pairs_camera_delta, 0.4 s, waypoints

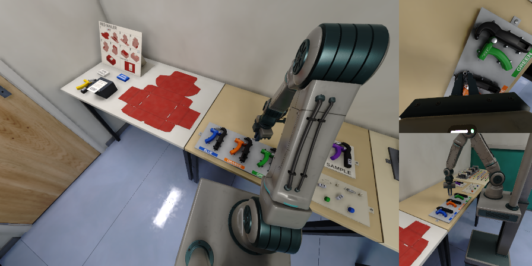R 302 25 778, 1 55 83, 3 83 -55, 10. Base. Camera 1563, 0 -55 -84

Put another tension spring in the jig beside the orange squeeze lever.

position x=-50 y=-17 z=+32 rotation rx=+0.4 ry=-2.5 rz=-3.7 grip=-10 | base forward=+0 left=+0 turn_left=+0.0
